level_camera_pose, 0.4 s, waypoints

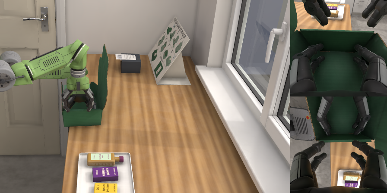R -226 847 1479, 0 100 0, 98 0 19, 70, tips 19 -43 147, 18 43 146, -18 42 147, -18 -43 146. L -221 924 1527, 17 49 -85, -98 0 -20, 80, tips 18 49 147, 18 -47 147, -18 -47 147, -18 49 146. Base. Camera 954, 3 47 88, 100 -7 0
R444712620500600500598500519070t500500500i500500500m500500500r500500500 L445731632517549415402500480080t500500500i500500500m500500500r500500500 B500500500

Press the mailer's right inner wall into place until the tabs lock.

R445712620500600500598500519070t500501500m500501499r500499500 L445733631517550415402500480078t500497500m500498500r500498500
